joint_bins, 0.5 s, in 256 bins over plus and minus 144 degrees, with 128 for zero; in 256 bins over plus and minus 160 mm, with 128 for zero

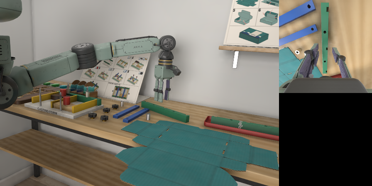R joints 9 108 92 49 -105 -100 -128, 772 -373 929, 0 0 -100, 93 -36 0, 42. Torso joints 577. Base. Camera -207 -739 1173, 87 44 -22, 46 -89 6

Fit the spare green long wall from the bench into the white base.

126 126 128 132 129 130 127 90 128 128 128 128
